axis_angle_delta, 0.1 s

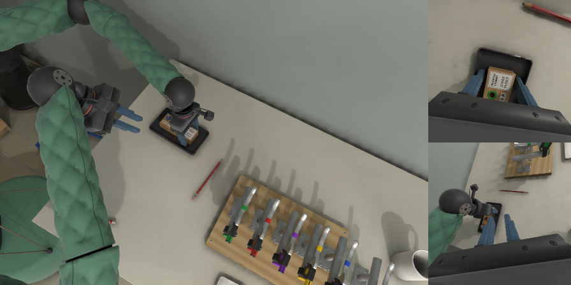R 655 -165 238, 67 -20 -72, -46 -86 -20, 22. L 824 -126 19, 11 -15 -98, -80 -60 0, 64. Camera 641 -571 876, 26 40 -88, 92 -37 10

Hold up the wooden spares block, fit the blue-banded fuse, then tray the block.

right position: 0.0 0.0 0.0
left position: 0.0 0.2 1.7
